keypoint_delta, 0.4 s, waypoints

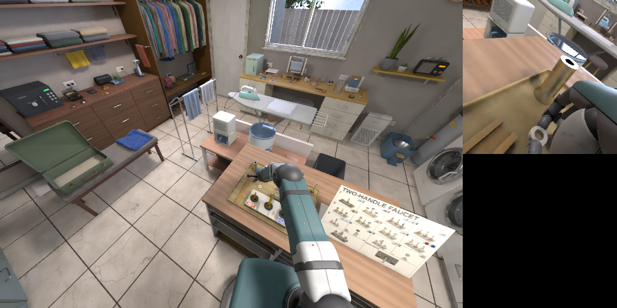R 168 926 658, -20 98 6, 26 0 97, 8, tips 18 30 106, 18 63 108, 6 44 64. Base. Camera 941, 0 72 70, 100 0 0

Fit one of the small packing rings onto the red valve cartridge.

R495443437501501503498501494t499500499i500495498m500501501 B500500500
